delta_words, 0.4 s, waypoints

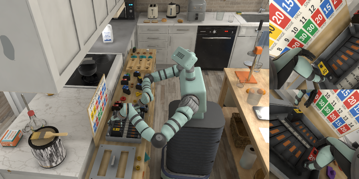R -43 1109 1192, -1 100 -1, -99 -1 13, 43, tips 13 10 104, 17 65 105, 3 66 105. L -178 1062 1043, 0 100 0, 99 0 -14, 60, tips 13 -3 104, 18 -75 105, 4 -76 105. Base. Camera 2012, -2 58 81, 100 4 0

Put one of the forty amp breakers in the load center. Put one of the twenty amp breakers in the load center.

R down 14 tipaway 0 close 14t501522496i499486498m501491498 L left 2 down 2 tipaway 0 open 1t499500500i500500500m500500500 B500500500
